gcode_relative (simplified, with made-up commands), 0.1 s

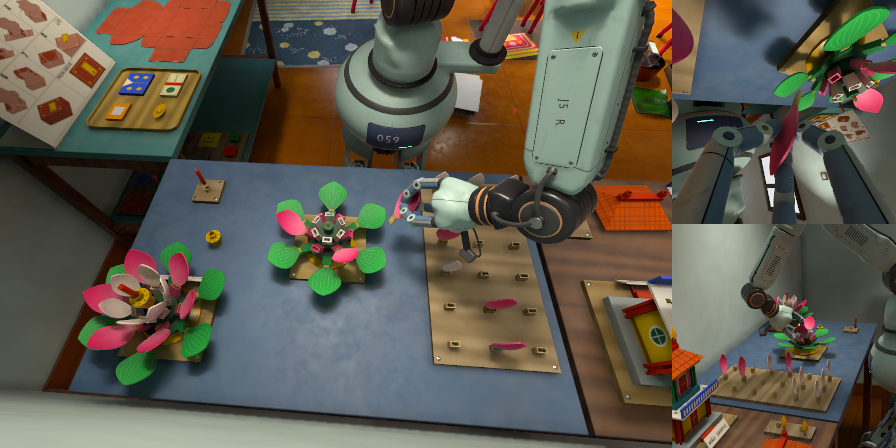R 336 8 141, -44 -59 -68, 19 -80 57, 1, tips 0 -12 146, 5 4 146, -6 4 146. Base. Camera 687 -99 652, -50 -5 -86, -7 100 -1

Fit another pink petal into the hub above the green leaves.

G91 G1 X-3.3 Y-9.2 Z-1.0 A-1.4 B0.5 C3.9 S0.0
